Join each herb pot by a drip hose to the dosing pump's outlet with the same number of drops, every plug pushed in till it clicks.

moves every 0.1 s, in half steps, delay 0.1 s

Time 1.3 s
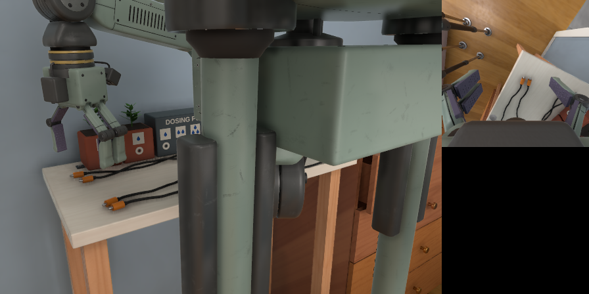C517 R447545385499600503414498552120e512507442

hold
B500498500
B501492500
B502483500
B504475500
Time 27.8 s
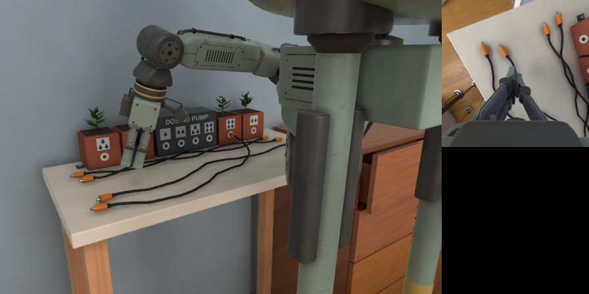C517 R456559424468594512487483598000e547515469

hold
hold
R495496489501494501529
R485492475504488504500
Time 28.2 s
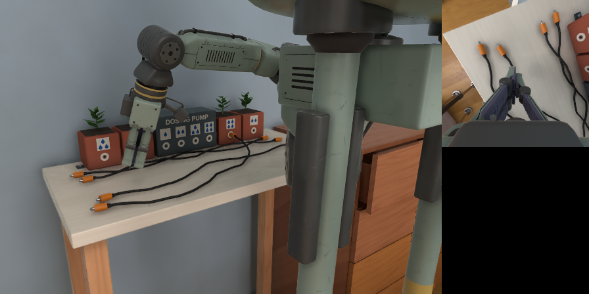C517 R456559424468594513487482598000e548514469

R474492458508480506500
R469496447508474506500
R468514442504470499500
R469530444499468490500e434506496
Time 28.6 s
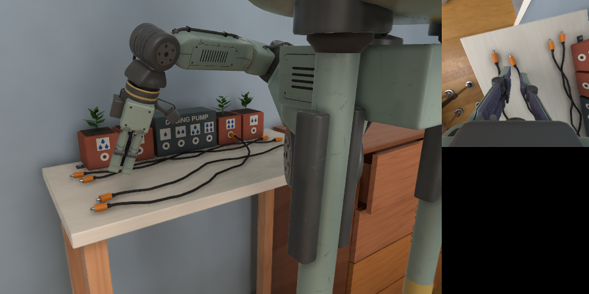C517 R450559414464592512471477593026e538513469

R475534452492472480500e434510496
R484528466487478471500e441512495
R492518480485486470500e451518497
R495514486487490474500e459518497
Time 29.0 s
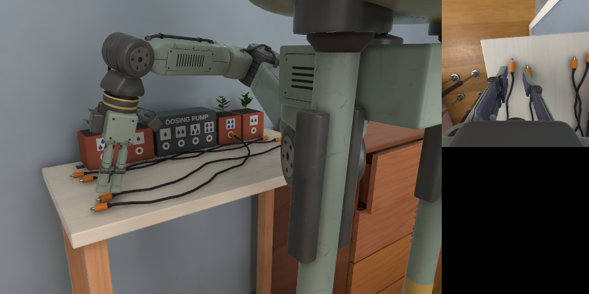C517 R446565406479598500453490588029e525515468

R497508491491494481500e473510498
R499504496493496487500
R500502497
hold
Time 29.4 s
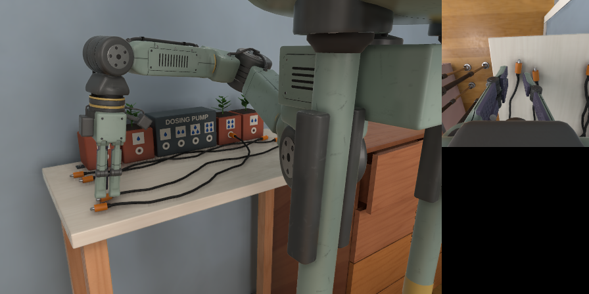C517 R446566405489599494449500586029e520517467

R500500500500500500500
hold
R499502501
R500510506500504500500
R500518511500506500500
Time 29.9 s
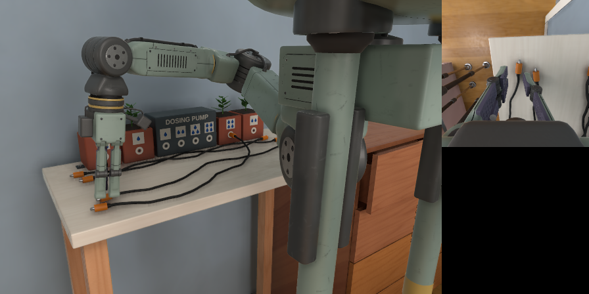C517 R446566405490599494450500586029e520517467

R500528511500508500500
R500534506500510500500
R500530500500508500500
R500522500500506500500
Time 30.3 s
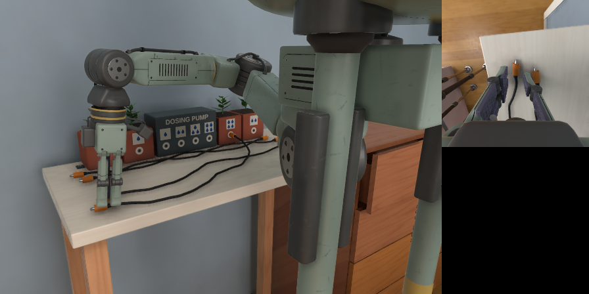C517 R446573407489599495456500590029e521520468

R500514500500504500500
R500510500
hold
hold
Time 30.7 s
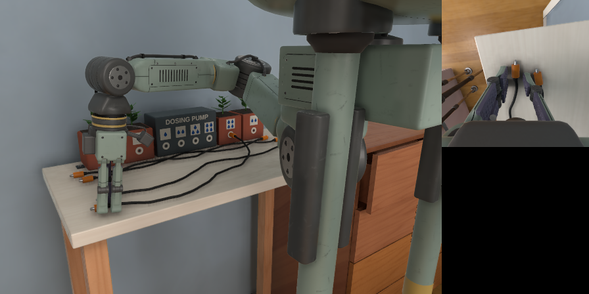C517 R446575407489599495457500590029e521521468

R500500500500502500471
hold
hold
hold
hold
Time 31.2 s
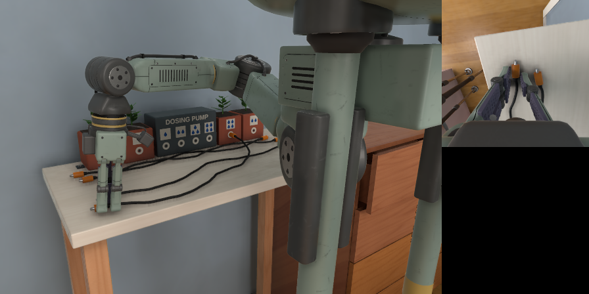C517 R446575407489599495458500591016e521521468

hold
hold
hold
hold
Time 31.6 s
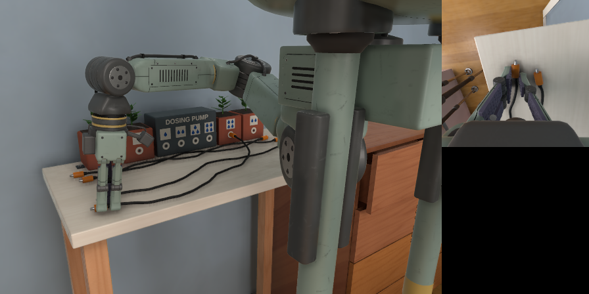C517 R446575407489599495458500591013e521521468

hold
R500490503501502504500
R501478504503508509500e517480498
R504462507505514511500
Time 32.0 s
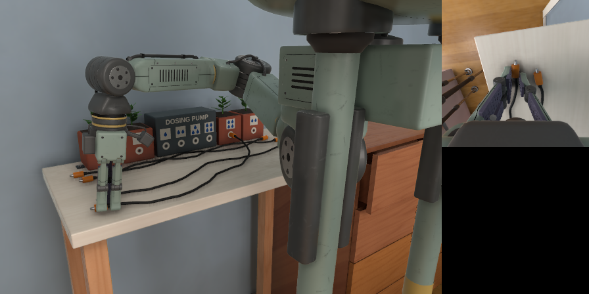C517 R446573407487599496459499591013e523519468

R508452514507518513500
R517446533508522517500
R528448553508528520500
R539462571508532520500e599484503
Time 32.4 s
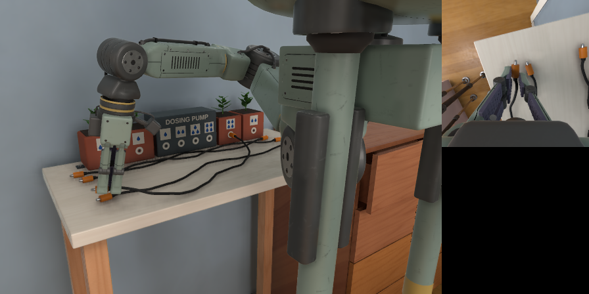C517 R448565410478598502470492595013e529514468

R544476582509534516500
R550488588508534512500
R551492589507534510500
R554496595505536509500e594510489
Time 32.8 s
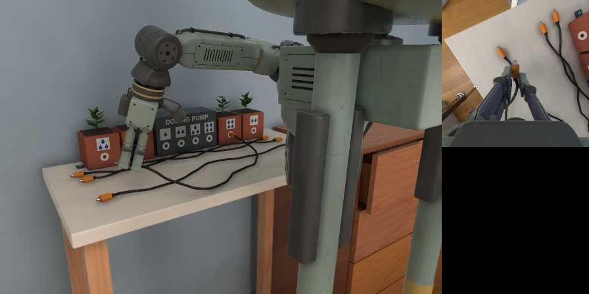C517 R456559426468594514494484599013e550513469

R555496597505536506500e592508485
R556498595503536503500e583510483
R558500594501536501500e576512481
R561502594499538501500e571516480
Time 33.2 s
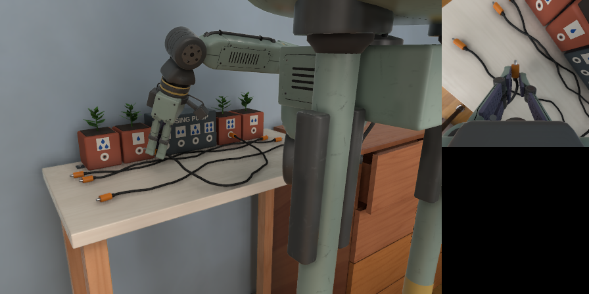C517 R467558446468592524520481596013e569516467

R562504593499538501500e566514477
R562504590497536500500e560512476
R564506588496536498500e553512478
R565510590492536497500e546512479
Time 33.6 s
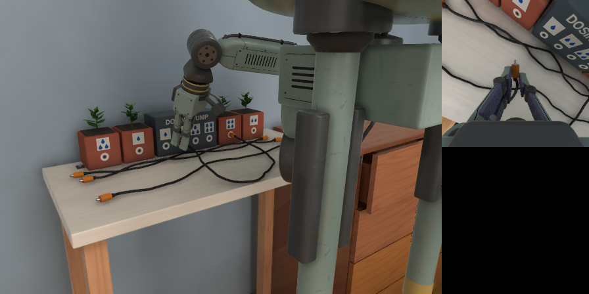C517 R480559465475592530544483588013e583519462

R567512588489536497500e539512480
R564510586486534497500e530512485
R560512581483534497500e519510491
R551516578482532495500
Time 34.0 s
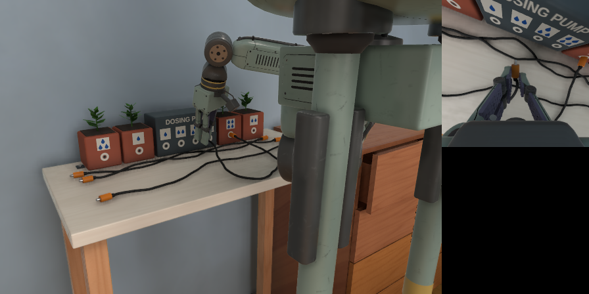C517 R493561483484595528565489575013e591523458

R542520573479530495500
R522524562480524497500
R504528551483520497500
R492524532489514497500
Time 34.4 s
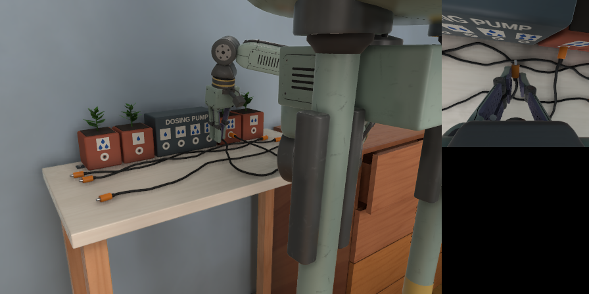C517 R502565498491598516579498561013e591525459

R491516517492508497500
R494508505496504498500
hold
R499500501
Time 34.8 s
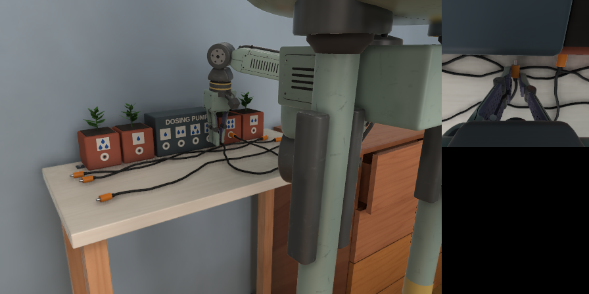C517 R500569502494599509583500555013e586527462

hold
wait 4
R498500504501500501500
R494498508
R493500510
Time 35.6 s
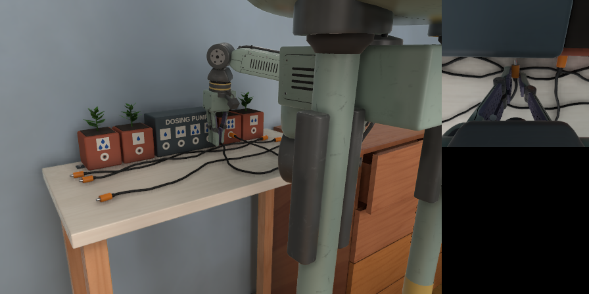C517 R500569503494599510583500555013e586527463

R493500510e496494501
R495500510501500501500
R494500511
R493500510501500501500
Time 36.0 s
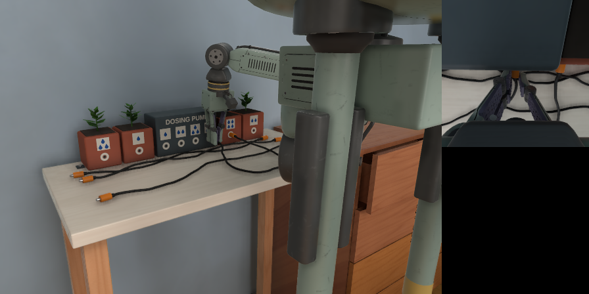C517 R499569505493599511583500555013e584526463

R493500510501500501500
R493500512504500502500
R491500514
R488502517
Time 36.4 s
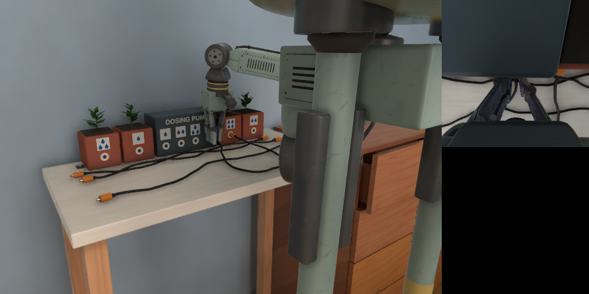C517 R498569506493599510583500555013e583526464

R487502518504500504500
R485502522
R485502525507500504500
R488502519
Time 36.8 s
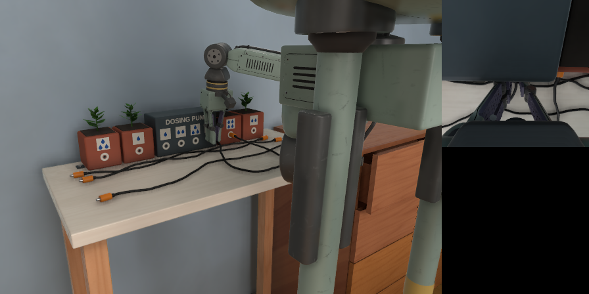C517 R497569507493599510583500556013e582527464

R488502519507502504500
hold
hold
R494502508504500504500
R500500500503500503500
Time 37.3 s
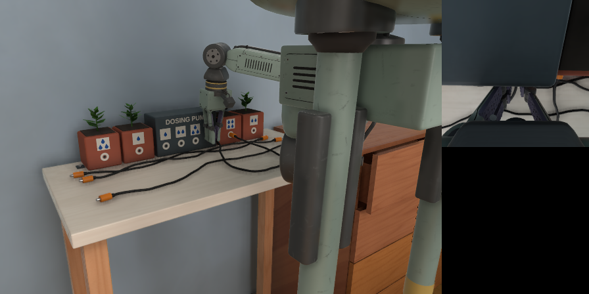C517 R497569507493599510583500556013e582527465

R499500499
R499500499
hold
hold
